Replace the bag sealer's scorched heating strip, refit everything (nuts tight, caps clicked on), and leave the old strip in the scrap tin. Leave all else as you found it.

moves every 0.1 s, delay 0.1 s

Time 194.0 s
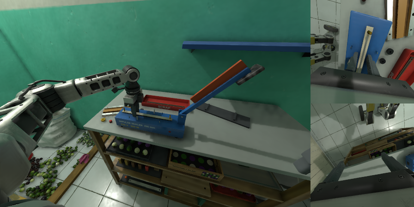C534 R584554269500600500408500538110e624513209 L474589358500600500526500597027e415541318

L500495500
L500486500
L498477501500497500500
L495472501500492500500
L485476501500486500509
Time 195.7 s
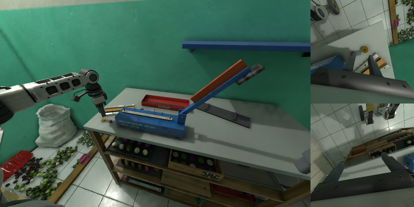C534 R584554269500600500408500538110e624513210 L425595364500600500433500574036e392539299

hold
hold
L501500500500500500500
hold
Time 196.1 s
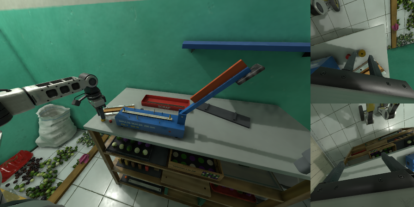C534 R584554269500600500408500538110e624513210 L423598364500600500428500569036e392539299

L500500500
L500501500
L500504500
L501510500
L501515500
L500514500
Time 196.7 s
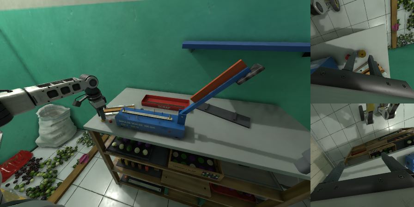C534 R584554269500600500408500538110e624513210 L424600364500600500427500569036e392540299

L500510500
L500506500
hold
hold
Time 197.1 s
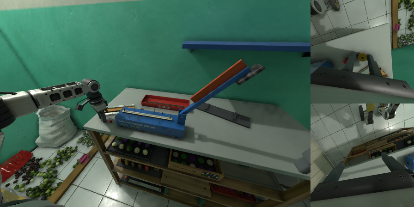C534 R584554269500600500408500538110e624513210 L424605364500600500428500569036e393541300

hold
L500500500501500500464
hold
hold
hold
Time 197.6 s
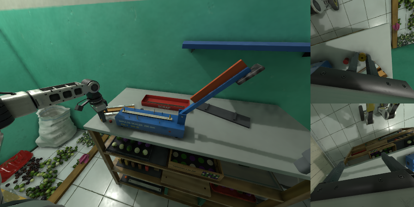C534 R584554269500600500408500538110e624513210 L424605364500600501428500569022e392541299

L500495500499495500500
L500486500499488500500
L507477500500478500500
L517471499500468500500
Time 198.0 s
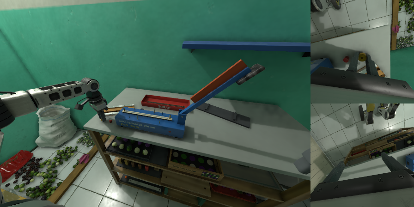C534 R584554269500600500408500538110e624513209 L424603364500600500422500563022e392540299

L528469499500461500500
L536469499500457500500e511494513
L539470499500455500500e515492517
L540470499500454500500e517494517
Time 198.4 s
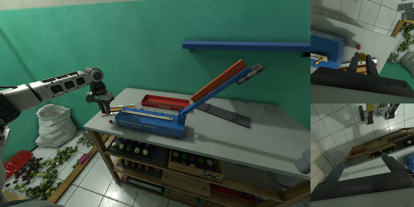C534 R584554269500600500408500538110e624513210 L434590363500600500401500514022e395539303

L540471499500455500500
L538472499500457500500
L532480499500463499500
L523492499500472499500
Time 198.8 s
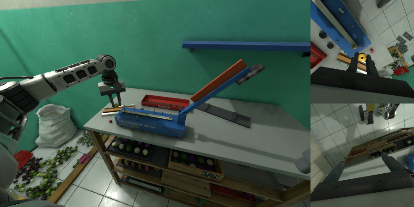C534 R584553269500600500408500538110e624513210 L451577363499600500413499450022e404536311

L514504500500480500500
L506512500500483500500
L501513500500487500500
L499507500
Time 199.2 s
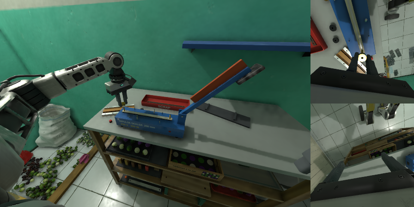C534 R584554269500600500408500538110e624513210 L458577363500600500435500424022e408537313

hold
L500500500500500500500
hold
L500502500
L500505501500499499500
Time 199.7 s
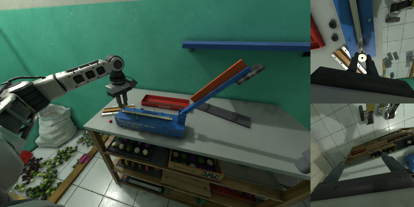C534 R584554269500600500408500538110e624513210 L458579363500600500439500420022e407537313

L499509501
L499512500
L500512500
L500510500
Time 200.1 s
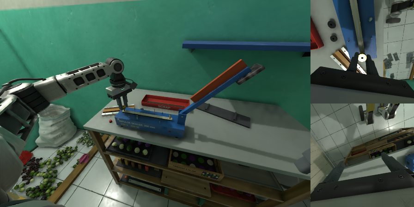C534 R584554269500600500408500538110e624513210 L458583363501600500440500420022e407539313

L500506500
hold
hold
L499501500500523500500
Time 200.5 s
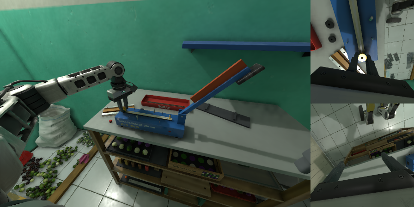C534 R584554269500600500408500538110e624513210 L458585363500600500440500420022e407540313

L499501500500546500500e499496500
L500501500500555500500
L500501500500556500500
L500501500500556500500
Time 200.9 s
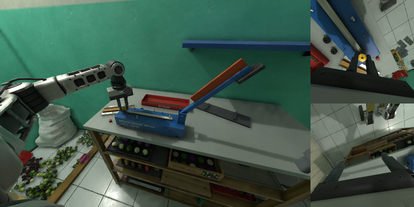C534 R584553269500600500408500538110e623513210 L458584363500600500408500461022e407538313

L500501500500556500500
L500501500500556500500
L500501500500556500500e500497500
L500501500500556500500
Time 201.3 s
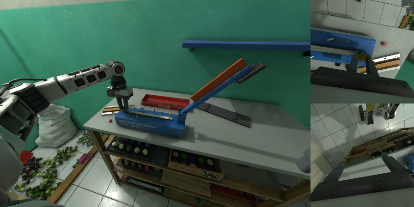C534 R584553269500600500408500538110e623513210 L458584363500600500409500541022e407538313

L500501500500556500500
L500501500500556500500
L500501500500556500500
L500501500500556500500
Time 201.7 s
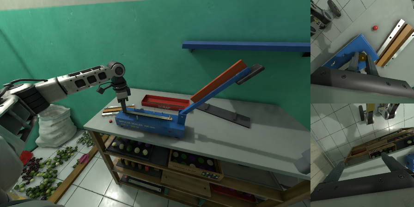C534 R584554269500600500408500538110e624513210 L458585363500600500469500595022e407539313

L500501500500556500500e499496500
L500501500500556500500
L500501500500556500500
L500501500500556500500
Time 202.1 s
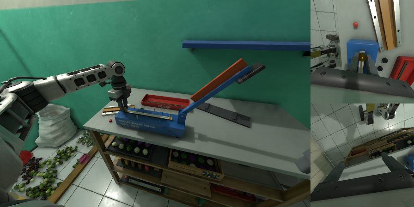C534 R584553269500600500408500538110e623513210 L458585363500600500548500587022e407537313

L500501500500556500500
L500501500500556500500
L500501500500556500500e499499499
L500501500500556500500
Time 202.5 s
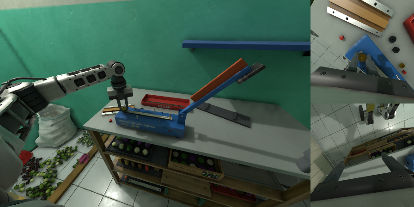C534 R584553269500600500408500538110e623513210 L458585363500600500597500524022e407538313

L500501500500552500500
L500501500500533500500
L500501500500513500500
hold
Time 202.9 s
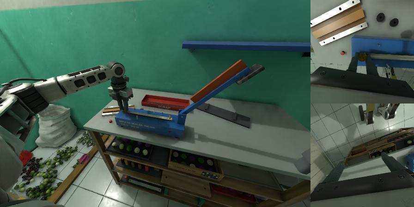C534 R584554269500600500408500538110e624513210 L458586363500600500590500457022e407538313

hold
L499501500500499500512
hold
hold
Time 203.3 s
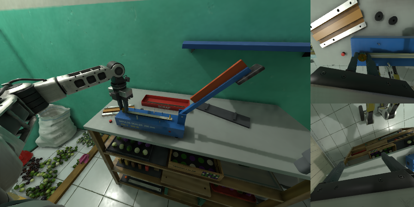C534 R584554269500600500408500538110e624513210 L458586363500600500589500454034e406538313

hold
L501500500500496500500
L500500500500477500500
L500500501500455500500e500498500
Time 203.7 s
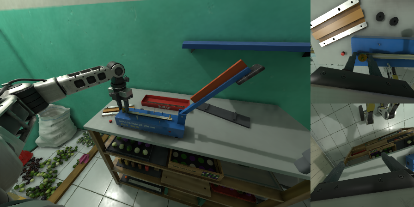C534 R584554269500600500408500538110e624513210 L458586363500600500592500460034e406538313

L500500500500445500500
L500500500500443500500
L500500500500443500500
L500500500500443500500e501500501
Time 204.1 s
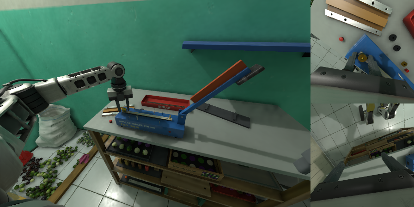C534 R584554269500600500408500538110e624513210 L458586363500600500592500538034e407539313

L500500500500443500500
L500499500500442500500
L500499500500442500500e500500500
L500500500500443500500
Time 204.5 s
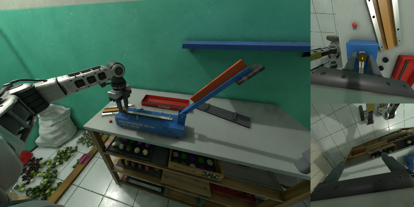C534 R584554269500600500408500538110e624513210 L458586363500600500533500595034e407539313

L500500500500443500500
L500500500500443500500e500499500
L500500500500443500500
L500500500500442500500
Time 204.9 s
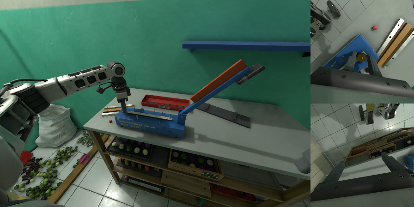C534 R584554269500600500408500538110e624513210 L458586363500600500451500587034e407539313

L500501500500442500500
L500500500500443500500
L500499500500443499500e499497500
L500500500500443499500
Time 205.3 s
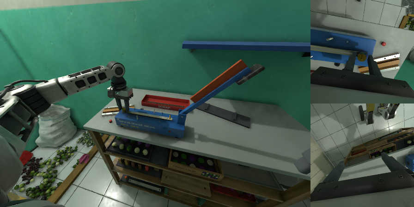C534 R584554269500600500408500538110e624513210 L458586363500600500402500521034e407539313

L500499500500443500500
L500500500500443500500
L501500500500442500500
L500500500500442500500
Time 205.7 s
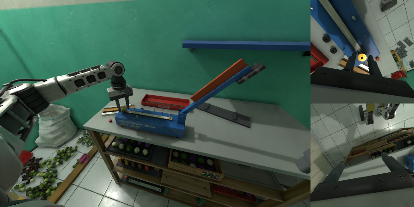C534 R584553269500600500408500538110e624513210 L458585363500600500419500441034e407539313

L500500500500443500500e500499500
L500500500500443500500
L500500500500443500500
L500500500500447500500
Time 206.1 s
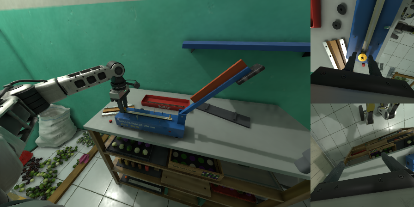C534 R584554269500600500408500538110e624513210 L458585363500600500491500400034e407539313

L500500500500466500500
L500500500500487500466
hold
hold
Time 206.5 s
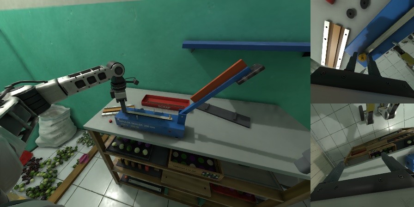C534 R584554269500600500408500538110e624513210 L458585363500600500531500405022e407540313

hold
L500500500500504500500
L500500500500523500500e499495500
L500500500500545500500
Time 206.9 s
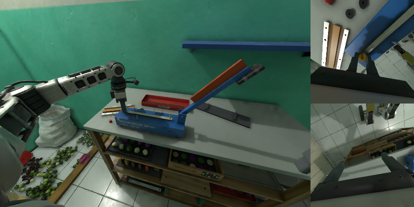C534 R584553269500600500408500538110e624513210 L458585363500600500525500403022e407540313

L500500500500555500500
L500500500500557500500
L500500500500558500500
L500500500500558500500
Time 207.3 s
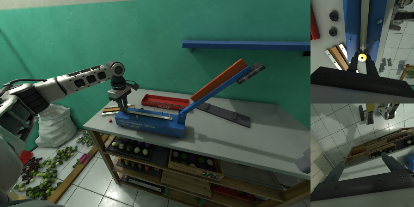C534 R584553269500600500408500538110e624513210 L458585363500600500448500414022e407539313

L500500500500557500500
L500500500500557500500e500498500
L500500500500557500500
L500500500500557500500
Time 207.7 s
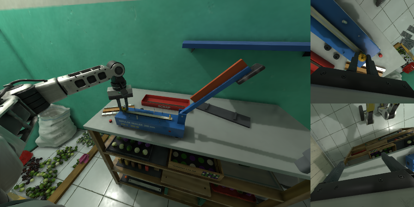C534 R584553269500600500408500538110e624513210 L458585363500600500402500482022e407539313

L500500500500558500500
L499500500500558500500e499496500
L499500500500557500500
L499500500500557500500
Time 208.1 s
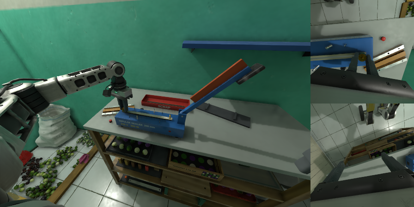C534 R584553269500600500408500538110e624513210 L458585363500600500421500562022e407538313

L499500500500557500500
L499500500500557500500
L499500500500558500500
L499500500500558500500e500498500
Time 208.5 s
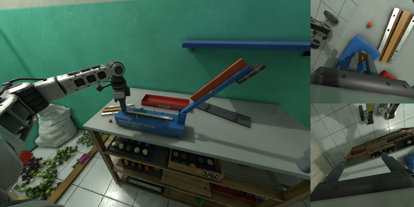C534 R584553269500600500408500538110e623513210 L458585363500600500494500600022e407538313

L499500500500557500500
L499500500500557500500
L499500500500557501500
L499500500500557500500e499496500
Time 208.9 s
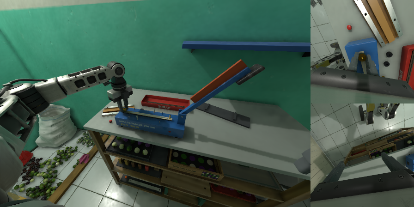C534 R584554269500600500408500538110e624513210 L458586363500600500571500571022e407539313

L499500500500558500500
L499500501500558500500
L499500501500557500500
L500500501501553500500
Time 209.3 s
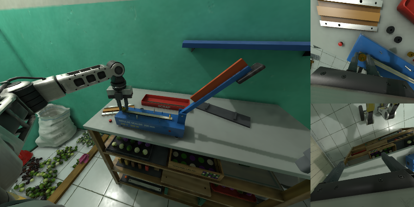C534 R584553269500600500408500538110e623513210 L458585363500600500600500494022e406537313

L500500501501534500500
L500500500500513500500
hold
hold
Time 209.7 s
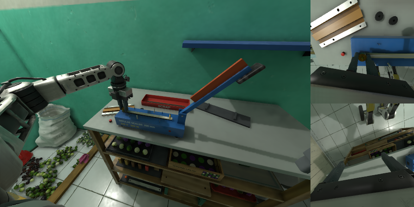C534 R584553269500600500408500538110e623513210 L458585363500600500589500455022e406537313

L500500501500500500512
hold
L500500500
hold
L500500499500496500500
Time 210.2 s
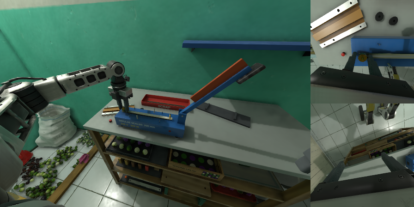C534 R584553269500600500408500538110e624513210 L458585363500600500589500455034e407537313

L500500500500476500500
L500500500500455500500e500498500
L500500500500445500500
L500500500500443500500
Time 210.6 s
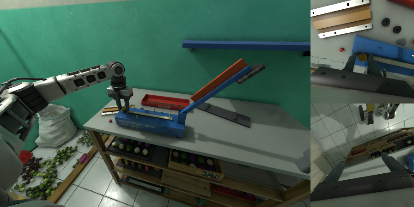C534 R584553269500600500408500538110e624513210 L458585363500600500599500487034e407538313

L500501500500443500500
L500500500500443500500
L500500500500443500500e501499501
L500500500500443501500
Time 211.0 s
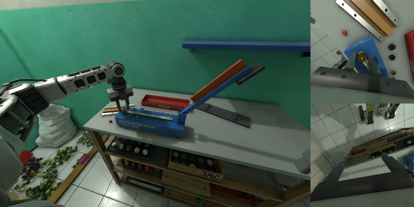C534 R584554269500600500408500538110e624513210 L458586363500600500576500565034e407539313

L500500500500442500500
L500500500500442500500
L500500500500443500500e500499500
L500500500500443500500
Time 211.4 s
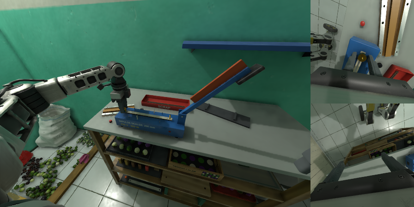C534 R584554269500600500408500538110e624513210 L458586363500600500501500600034e407539313

L500499500500443500500
L500500500500443500500
L500500500500442500500e499500499
L500500500500442500500
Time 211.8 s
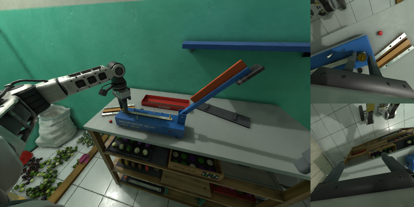C534 R584554269500600500408500538110e624513210 L458586363500600500427500568034e407539313

L500500500500443500500
L500500500500443500500e499498500
L500500500500443499500
L500499500500443499500
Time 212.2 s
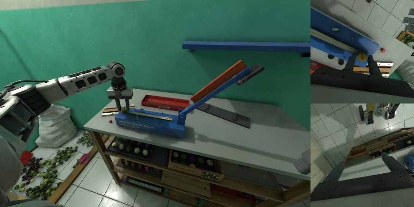C534 R584554269500600500408500538110e624513210 L458586363500600499401500490034e407539313

L500500500500443500500
L500500500500442500500
L501500500500442500500
L500500500500443500500
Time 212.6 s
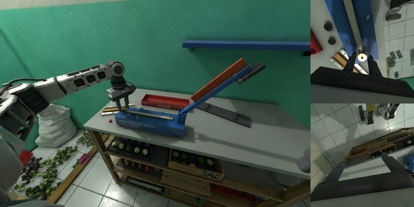C534 R584553269500600500408500538110e623513210 L458585363501600500442500419034e407539313

L500501500500443500500e500498500
L500500500500447500500
L500500500500466500500
L500501500500487500466
